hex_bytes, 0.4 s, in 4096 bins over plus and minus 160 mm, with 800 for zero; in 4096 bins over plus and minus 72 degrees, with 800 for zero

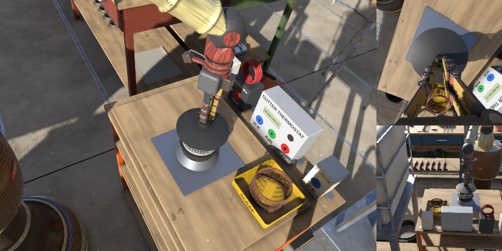R 113 601 525, 0 100 0, 49 0 87, 15. Camera 1580, 8 78 62, 99 -10 0

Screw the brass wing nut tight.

8037F7802803801D56FFE
